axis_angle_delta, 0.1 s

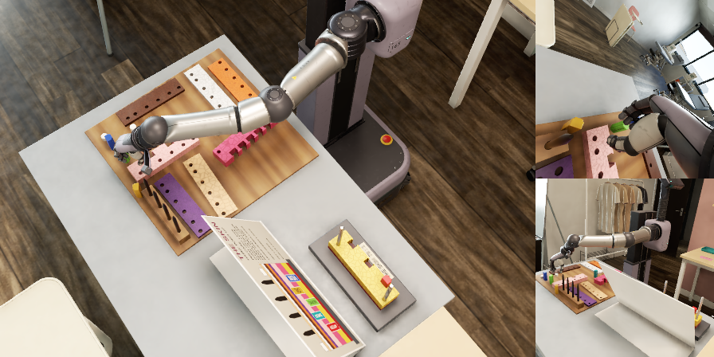R -57 -777 122, 0 0 -100, -80 -60 0, 30, tips 13 18 104, 17 61 105, 3 61 105, -11 61 102. Base. Camera 804 -929 1576, -37 25 -90, 60 80 -2

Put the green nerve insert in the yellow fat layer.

position: 0.2 0.0 0.0; thumb: 0.0 0.1 0.0; index: 0.0 0.0 0.0; middle: 0.0 0.0 0.0; ring: 0.0 0.0 0.0
base: -0.5 0.0 0.0
